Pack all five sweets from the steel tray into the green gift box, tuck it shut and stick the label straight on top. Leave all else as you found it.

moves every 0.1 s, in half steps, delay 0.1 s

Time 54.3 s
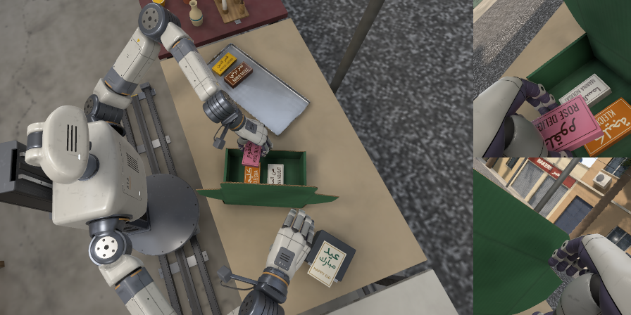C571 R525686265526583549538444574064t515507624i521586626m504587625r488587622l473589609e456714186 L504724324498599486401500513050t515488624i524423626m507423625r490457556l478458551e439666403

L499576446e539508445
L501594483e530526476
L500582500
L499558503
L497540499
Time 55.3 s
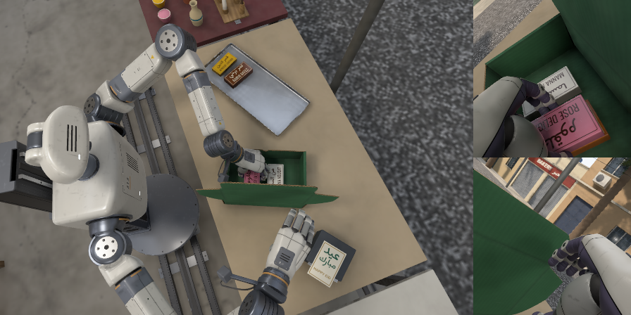C571 R525686265526583550538444574064t515507624i521586626m504587625r488587622l473589609e456714186 L504746314499599486400500505053t515490625i524422626m507422626r490457556l478458551e447672395

Lr500503503l501502505
Lt500503500m500494500r500502506l500501503
Li500499500r500501504l501502505
Ll500500503
Lt500499500r500500502
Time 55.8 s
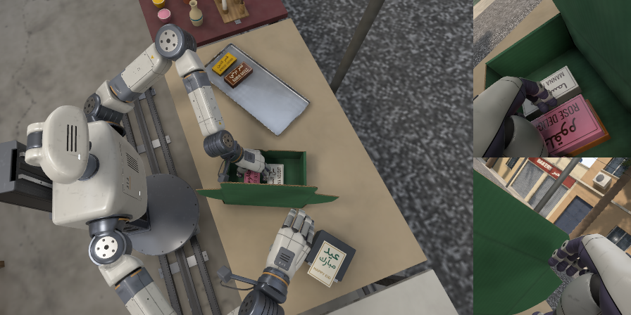C571 R525686265526583550538444574064t515507624i521586626m504587625r488587622l473589609e456714186 L504746314499599486400500505069t515496625i524412626m507412626r490460561l478460556e447672395

L500488500r500500502l500500502
L500468500r500500502
L500440500i500499500r500500502e482470502
L499416498r500500502l500500501e475460502
L498410515500504500500r500500502e467464519
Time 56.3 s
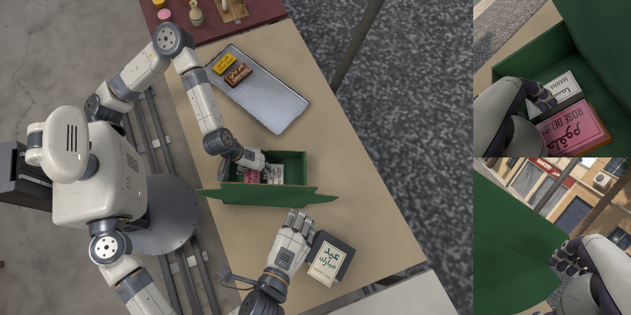C571 R525686265526583550538444574064t515507624i521586626m504587625r488587622l473589609e456714186 L504738314499599486400500505069t515495625i524412626m507412626r490460564l478460558e444667396

L494424546500510500500
L493450582500516500500l501501501
L491478605500520500500
L488496616500522500500e440536599
L486502617500522500500e436542594
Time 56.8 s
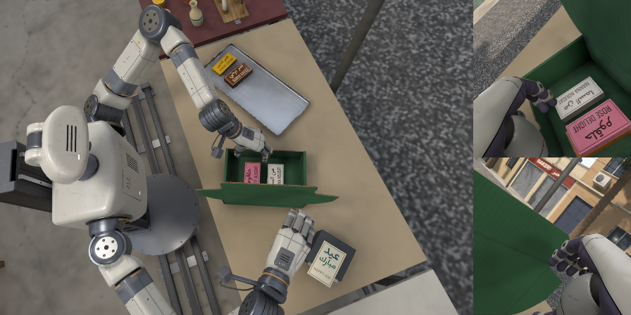C571 R525686265526583550538444574064t515507624i521586626m504587625r488587622l473589609e456714186 L502725331498599486401500516069t515495625i524411626m507412626r490460566l479461560e432669414

L486500617500522500500e432546588
L488502616501524502500e436552578
L487502619501524502500e434550568
L489502618500524500500
L488500616500522500500
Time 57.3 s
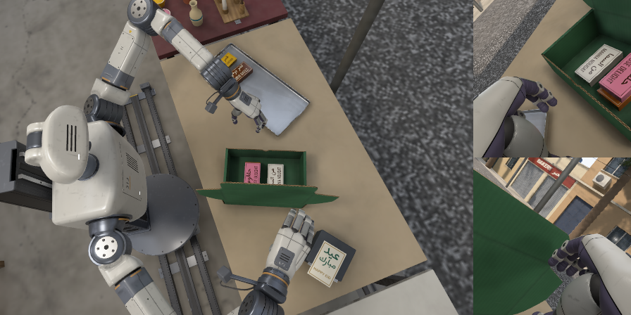C571 R525686265526583550538444574064t515507624i521586626m504587625r488587622l473589609e456714186 L498725360495599487406500535069t515495625i524411626m507412626r490460566l479461560e415682433

L489502618500522500500
L488502616500524500500
L487502619501524502500e457532525
L488500616503524501500e466522517
L489500618502524499500e471520514
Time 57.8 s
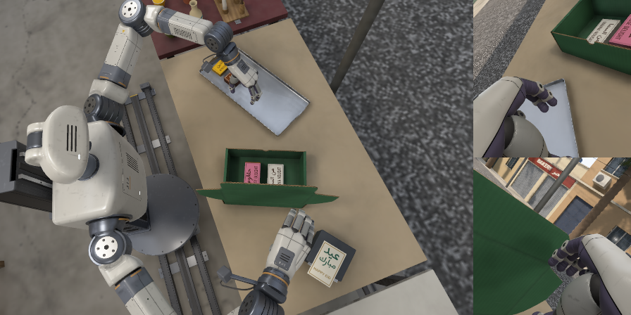C571 R525686265526583550538444574064t515507624i521586626m504587625r488587622l473589609e456714186 L495725389493599488415500553069t515495625i524411626m507412626r490460566l479461560e404692441

L488504616500524500500e480520510
L488504616500522500500e490516506
L488516609503522501500e498516504
L490536596503520501500e504518502
L493550571501514502500e504518502
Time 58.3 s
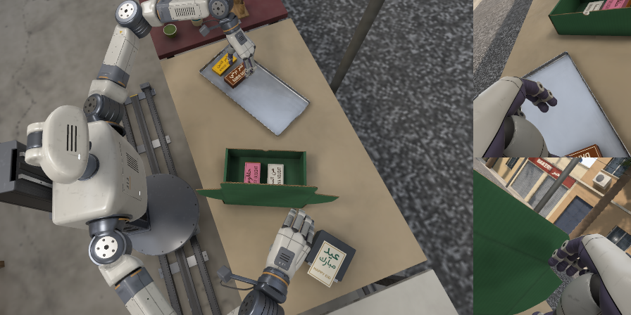C571 R525686265526583550538444574064t515507624i521586626m504587625r488587622l473589609e456714186 L492727418491599490427500568069t515495625i524411626m507412626r490460566l479461560e401696443

L497552540500508500500e499518503
L499538513e497510502
hold
L502504499
hold
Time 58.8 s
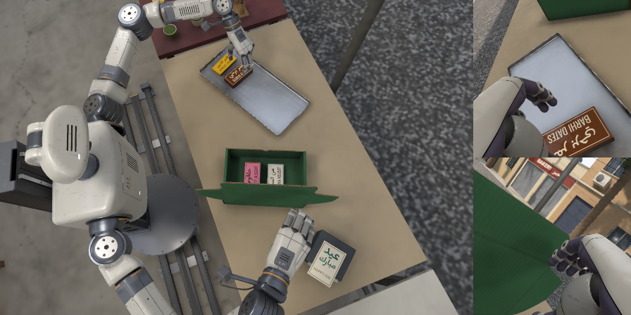C571 R525686265526583550538444574064t515507624i521586626m504587625r488587622l473589609e456714186 L491736425490599490430500572069t515495625i524411626m507412626r490460566l479461560e401699443

hold
L501520497
L501540497
L501558497
L502560499
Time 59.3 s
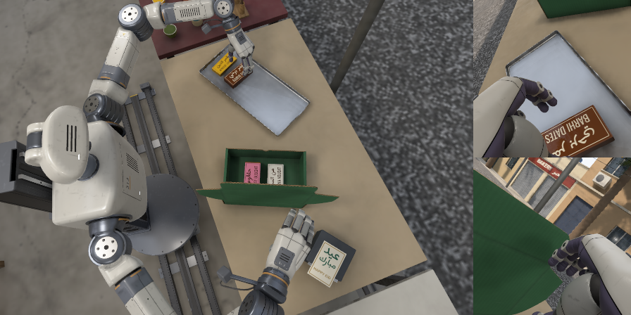C571 R525686265526583550538444574064t515507624i521586626m504587625r488587622l473589609e456714186 L491741425490599490430500572069t515495625i524411626m507412626r490460566l479461560e401701443

L502554499
L500542500
L500524500
L500510500
hold
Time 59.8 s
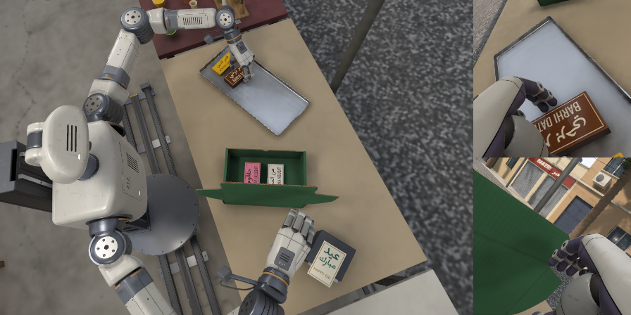C571 R525686265526583550538444574064t515507624i521586626m504587625r488587622l473589609e456714186 L491752425490599490430500572069t515495625i524411626m507412626r490460566l479461560e401704444

Lt500496500i500503500m500505500
hold
Lt500496500m500505500
Lt500496500i500503500m500505500
Lt500496500i500503500m500505500
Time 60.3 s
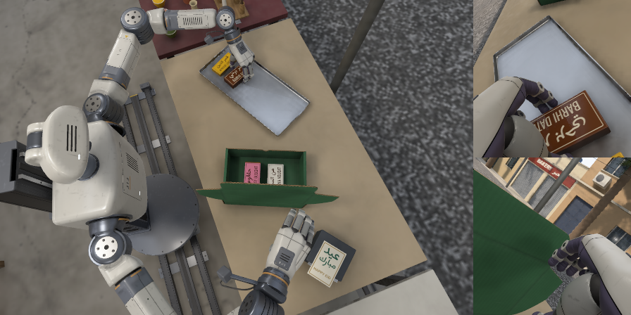C571 R525686265526583550538444574064t515507624i521586626m504587625r488587622l473589609e456714186 L491752425490599490430500572061t515491625i524414626m507417626r490460566l479461560e401704444

Lt500496500i500503500m500506500
Lt500501500i500504500m500506500
Li500504500m500501500
Li500504500
Li500505500
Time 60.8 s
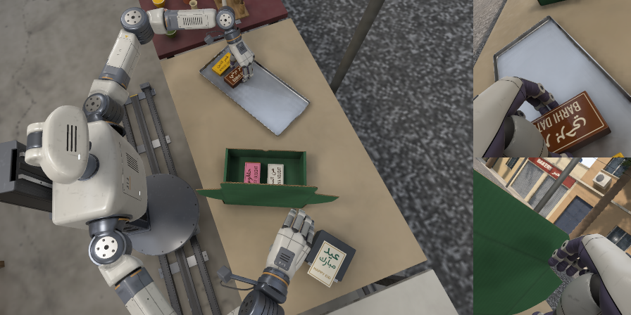C571 R525686265526583550538444574064t515507624i521586626m504587625r488587622l473589609e456714186 L491752425490599490430500572056t515491625i524420626m507421626r490460566l479461560e401704444

Li500506500
Li500506500
Lt500496500i500502499m500503499
Lt500490500i499503499m500505499r500500498l500500498
Lt501484499i499505499m499507498r500500497
Lt501486499l501500497
